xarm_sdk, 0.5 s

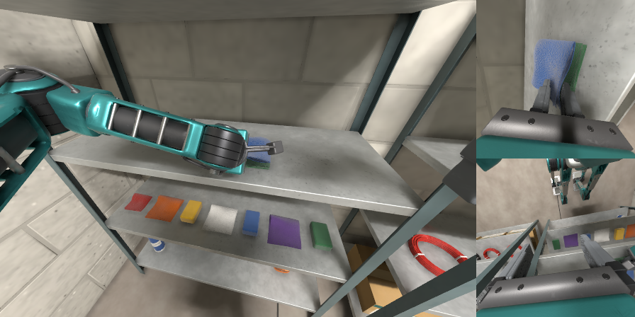R 260 -200 1145, 0 0 -100, 0 100 0, 94. L 503 89 989, 82 -1 -57, -57 1 -82, 23. Camera 126 19 1235, 81 17 -57, 21 -98 0
right.set_servo_cartesian([259.9, -199.9, 1145.4, 180.0, 0.0, -180.0])
right.set_gripper_position(850)
left.set_servo_cartesian([502.7, 88.8, 988.6, -124.8, 0.2, -90.5])
left.set_gripper_position(212)

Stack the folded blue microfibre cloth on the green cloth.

left.set_servo_cartesian([452.5, 119.1, 1016.3, -128.8, 0.1, -90.1])
